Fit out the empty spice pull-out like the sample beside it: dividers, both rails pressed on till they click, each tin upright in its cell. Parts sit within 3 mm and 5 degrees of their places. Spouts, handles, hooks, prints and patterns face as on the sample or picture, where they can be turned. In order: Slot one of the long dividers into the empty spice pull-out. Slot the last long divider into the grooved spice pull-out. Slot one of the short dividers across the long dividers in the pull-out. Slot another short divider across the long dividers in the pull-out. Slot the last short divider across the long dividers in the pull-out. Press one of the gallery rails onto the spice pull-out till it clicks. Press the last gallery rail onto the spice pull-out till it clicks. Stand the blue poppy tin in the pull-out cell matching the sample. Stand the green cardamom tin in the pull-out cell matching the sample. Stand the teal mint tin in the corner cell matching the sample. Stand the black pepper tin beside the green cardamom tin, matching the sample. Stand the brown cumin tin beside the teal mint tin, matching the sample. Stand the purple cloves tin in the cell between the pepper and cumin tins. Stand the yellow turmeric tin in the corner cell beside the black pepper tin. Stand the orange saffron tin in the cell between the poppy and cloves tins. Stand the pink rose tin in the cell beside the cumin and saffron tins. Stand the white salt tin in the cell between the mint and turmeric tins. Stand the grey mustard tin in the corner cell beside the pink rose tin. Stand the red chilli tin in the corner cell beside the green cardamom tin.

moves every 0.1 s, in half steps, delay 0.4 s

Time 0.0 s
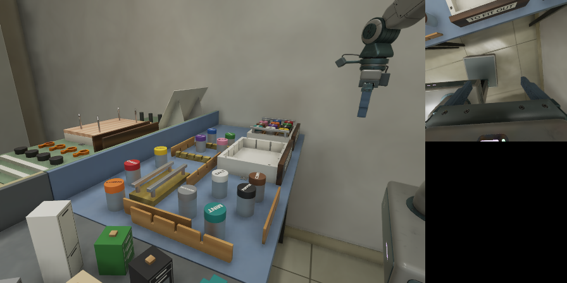C518 R618532423500600500558500581110e634435344

hold
B500500497
B500500489
B500500477
B500500465
B500500454
R503500500 B500500446
B500500438
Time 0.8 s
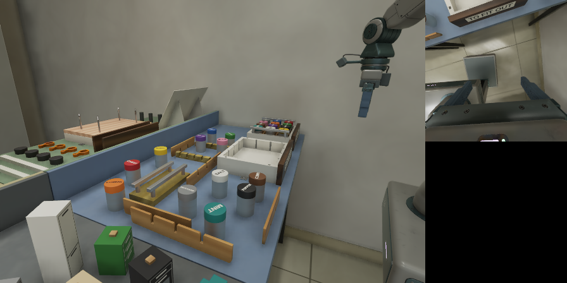C518 R620532423500600500560500580110e634435344

B500500432
B500500426
B500500422
B500500420
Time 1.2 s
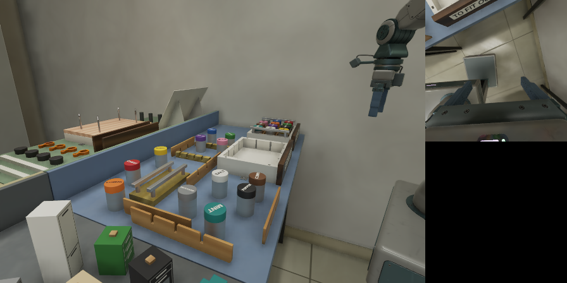C518 R633532425500600500571500571110e635435345

B500500419
B500500420
B500500423
B500500428
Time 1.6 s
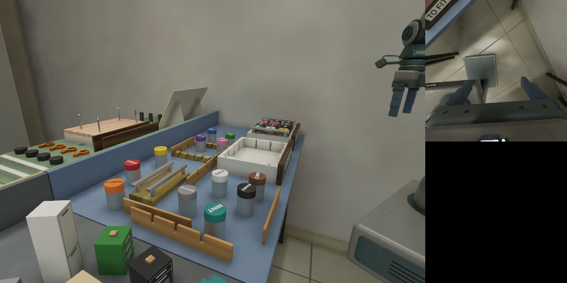C518 R652532424500600500584500554110e637435345

B500500434
B500500441
B500500450
B500500460
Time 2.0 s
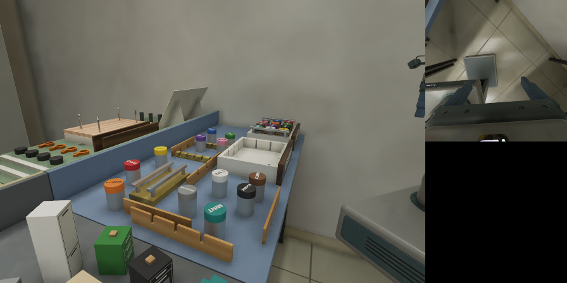C518 R672532418500600501595500533110e639435345

B500500471
R498500502 B500500482
B501500493
B510500500
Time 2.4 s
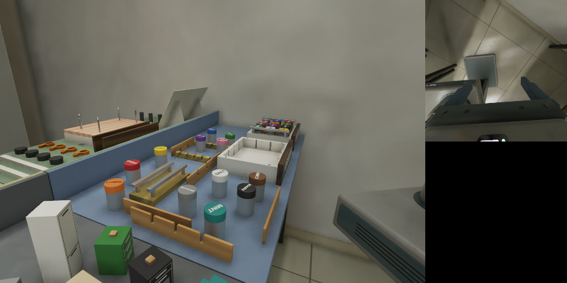C518 R685532411500600501599500516110e641435345

B523500502
B533500501
B531500501
B519500501
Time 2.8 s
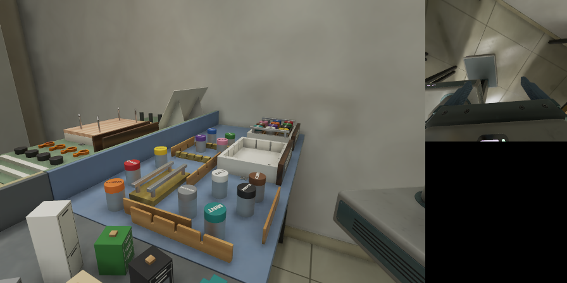C518 R689532410500600501599500512110e641435345

B506500503
B502500510
B505500521
B509500532
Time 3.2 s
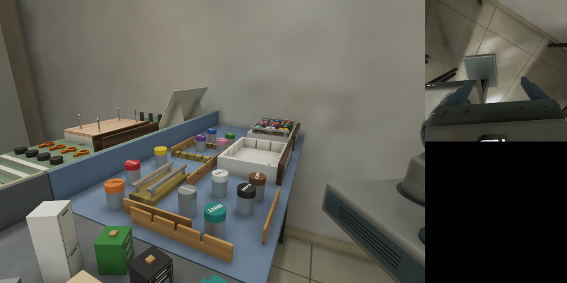C518 R687532423500600500599500512110e640435356

B512501540
B515501548
R498500501 B518501555
B520501562
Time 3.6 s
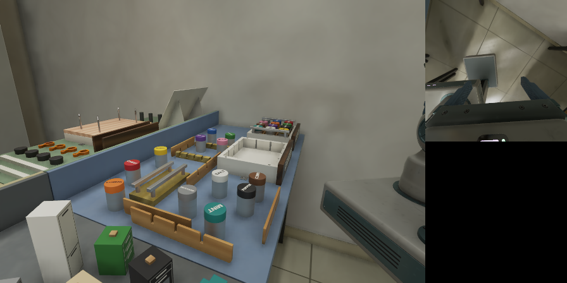C518 R684532426500600501599500516110e639435359

B522501568
B523502574
B524502578
B525502580
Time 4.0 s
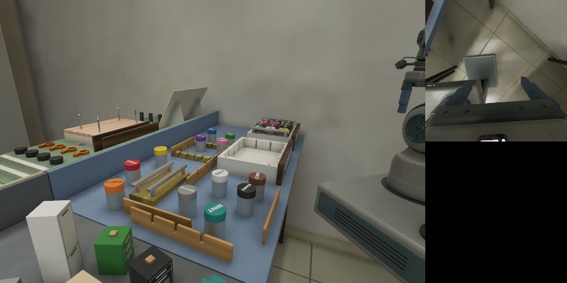C518 R670532439500600501595500530110e636435365

B526502580
B526502582
B526502581
B525502579
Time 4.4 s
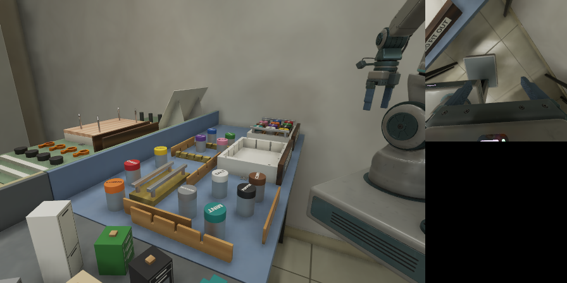C518 R647532454500600500586500551110e631435374

B524502576
B523502572
B521502566
B519502559
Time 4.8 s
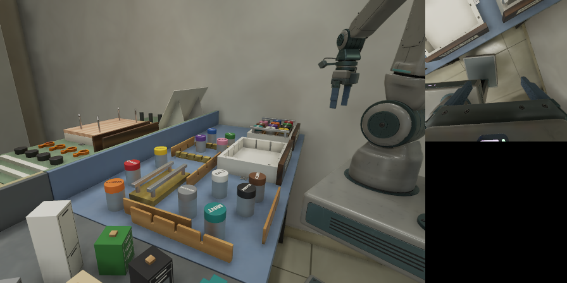C518 R618532464500600500571500570110e622435383

B517501552
B514501545
B511501537
B509501529
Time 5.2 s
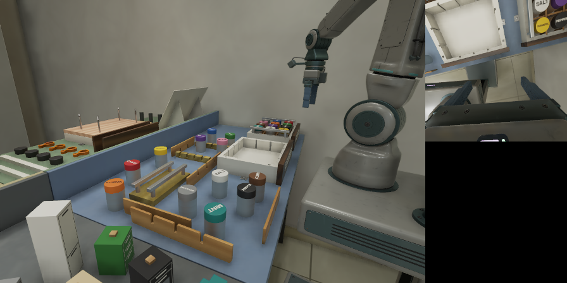C518 R592532467500600500555500584110e613435389

B506501519
R501500502 B503501509
hold
hold
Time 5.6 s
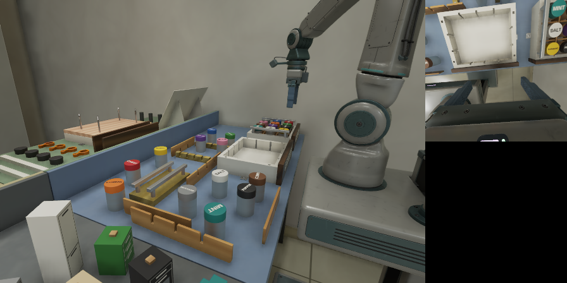C518 R577532466500600500544500590110e606435391

hold
B500500500
hold
R500498500e503506497
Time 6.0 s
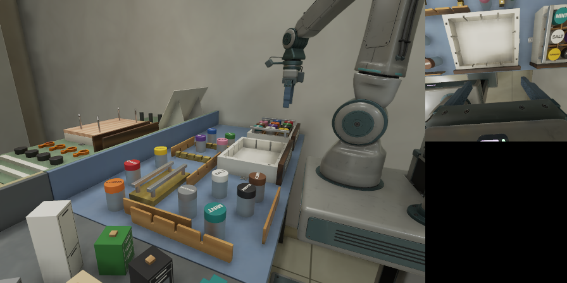C518 R574532466500600500541500591110e604435392

Re507514495
Re510520492
Re510526492
Re512530491
Re513536490
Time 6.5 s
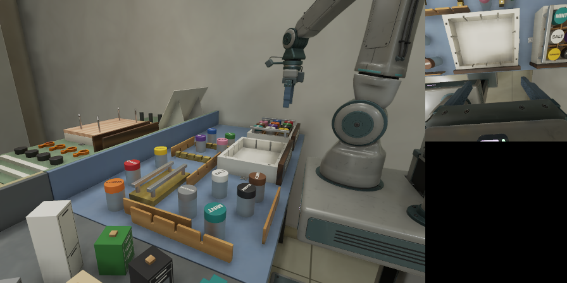C518 R574532466499600500541500591110e605435392

Re512538491
R500498500e511540489
Re512542491
Re510544492
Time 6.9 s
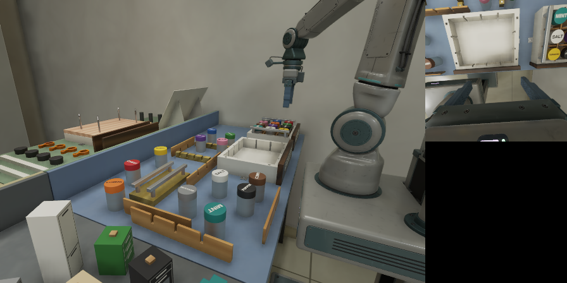C518 R574532466499600500541500591110e607441390

Re508544493
Re508544493
Re507544495
Re505544496
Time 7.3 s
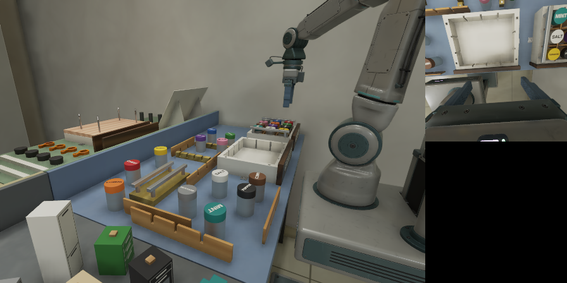C518 R574532466499600500541500591110e609449388

R500502500e503540497
Re504534499
Re502528499
Re502524499
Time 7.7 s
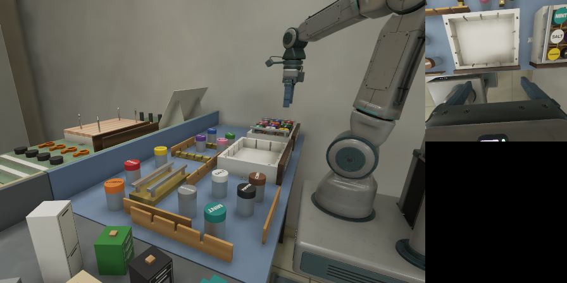C518 R574532466499600500541500591110e611459386

hold
R500502500e500512500
hold
hold
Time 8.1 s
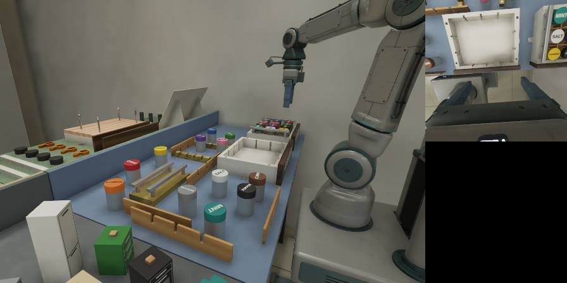C518 R574532466499600500541500591110e612466386

hold
hold
R500486500
R495472498500502500500
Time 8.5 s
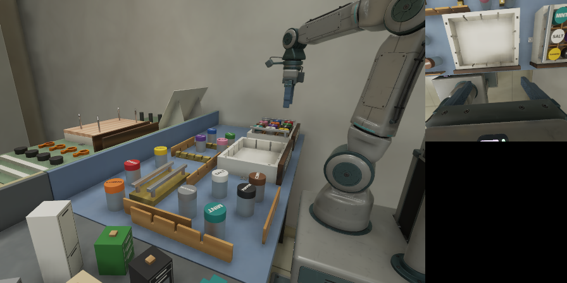C518 R574532466499600500541500591110e612469386

R472474490500510500500
R447486480500520500500
R429494473500530500500
R421498469500536500500
R416500467500538500500
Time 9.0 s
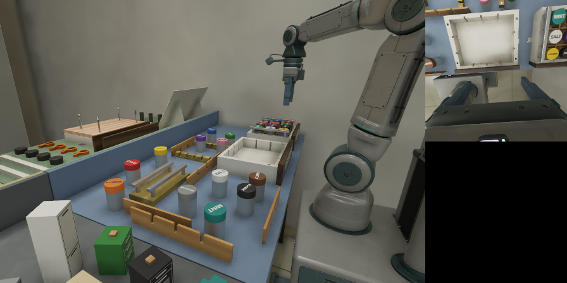C518 R573529465499600500542500591110e612469385

R414502468500538500493
R416500467500538500500
R416500467500538500478
R416500467500538500500
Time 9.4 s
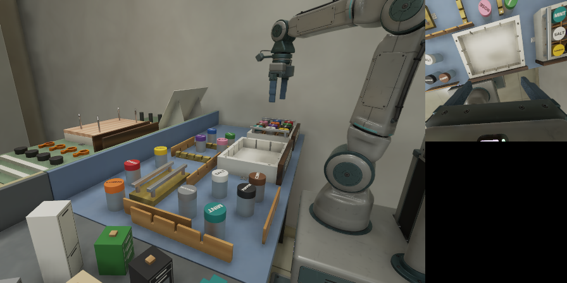C518 R559527460499600500559500581110e609469386

R415502470501540502478
R415506470501540502500
R416512467499538503478
R418518468499538503500
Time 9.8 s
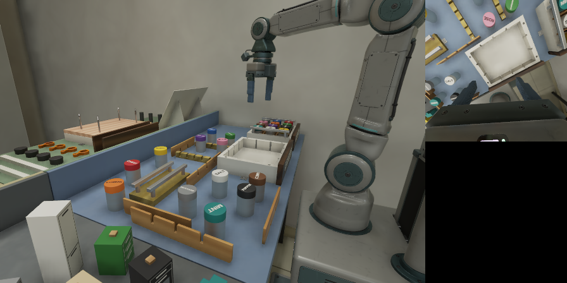C518 R541527453500600500579500561081e603468389

R421526469500538500489
R424538472500540500500
R427550473501540502500
R436558476501538502500
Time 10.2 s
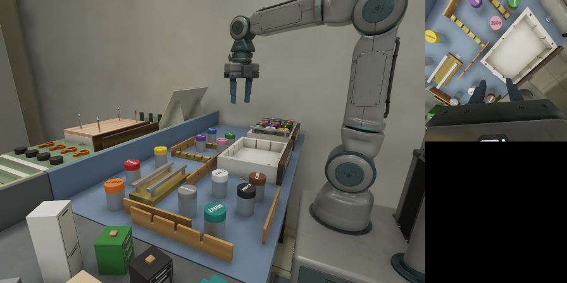C518 R522528446500600500594500535037e594468394

R446568479500538500500
R457576485498538501500
R467582487499538503500
R477586490501538502500
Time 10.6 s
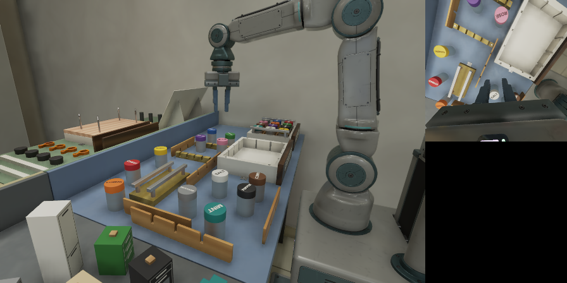C518 R506536440500600500600500507026e584469398

R484586493501536502500
R490580497501528502500
R496566500500518500500
R497544499500508500500
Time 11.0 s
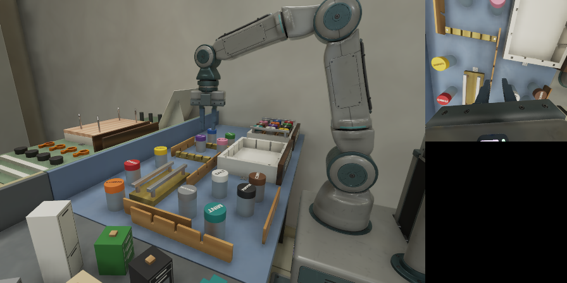C518 R496552436500600500598500478026e574471401

R500522500
R502506499
hold
hold
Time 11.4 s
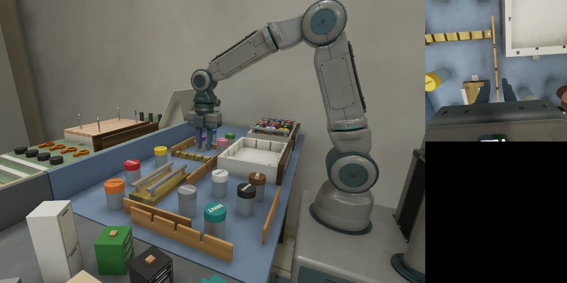C518 R494569435500600500591500458026e568473403

hold
R501510502
R501524502
R501544502
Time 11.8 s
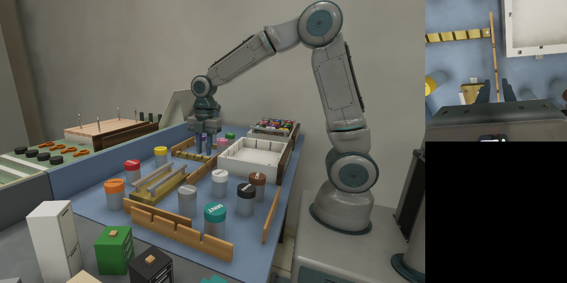C518 R494572435500600500591500458026e567474404

R500558500
R500562500498502501500
R500552500
R500538500501500502500
R500522500
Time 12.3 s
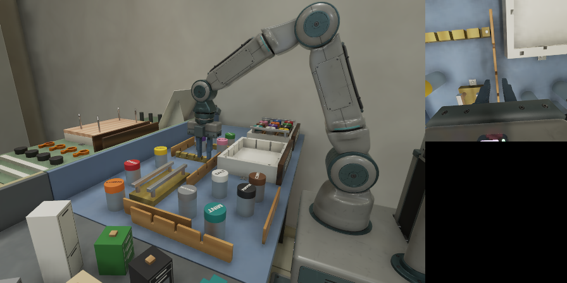C518 R494577435500600500591500458026e565474405

R500510500
hold
hold
R500500500500500500474
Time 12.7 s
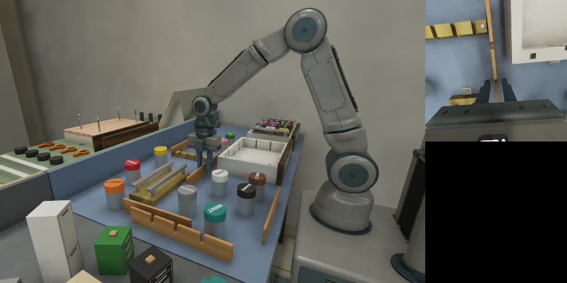C518 R494588435499600500590501457026e559477407

hold
hold
hold
hold
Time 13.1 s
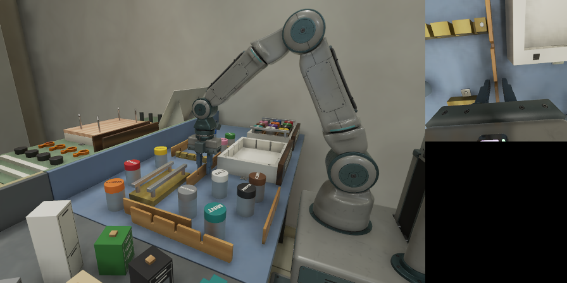C518 R494590435499600500590501457026e559477407

hold
R500484500
R503462501
R511434506
R521414515
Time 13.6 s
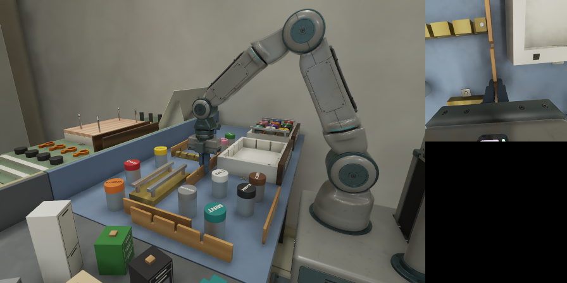C518 R494590435499600500590501457005e559477407

R543416532
R566434547
R581458558
R588476564
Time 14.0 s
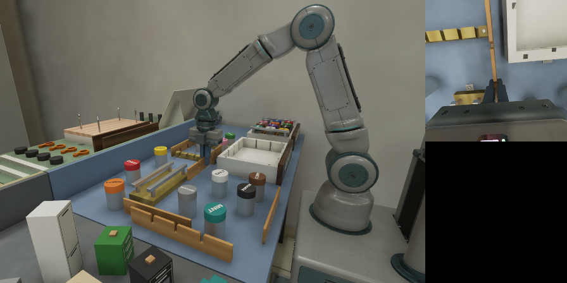C518 R495580436499600500590501457005e563475405

R591490567
R593498566
R591502565
R585506561
